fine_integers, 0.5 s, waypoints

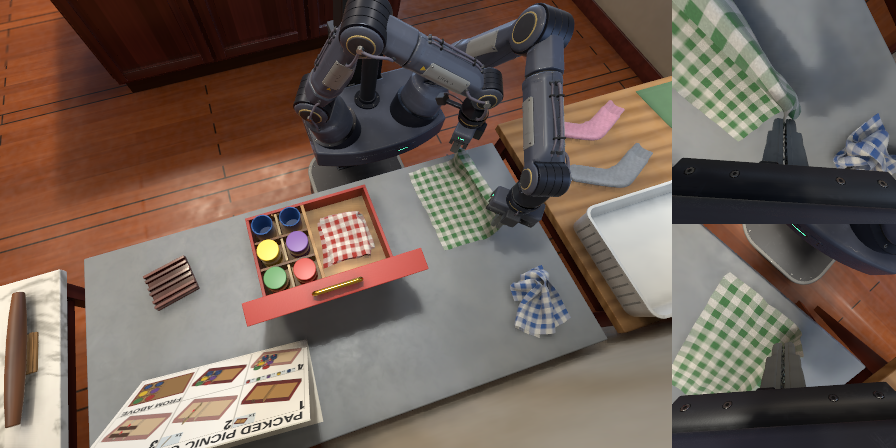R 311 143 906, 0 0 -100, -70 71 0, 2. L 558 147 905, 0 0 -100, 70 71 0, 2. Base. Camera 758 -345 1730, -36 10 -93, 30 95 -2
31058,14273,90624,11974,-29032,59,152,55793,14742,90547,11957,29029,30,177,0,0,0

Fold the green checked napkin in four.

30865,9104,87188,11961,-29030,48,0,55606,9585,87095,11962,29016,29,0,0,10,3
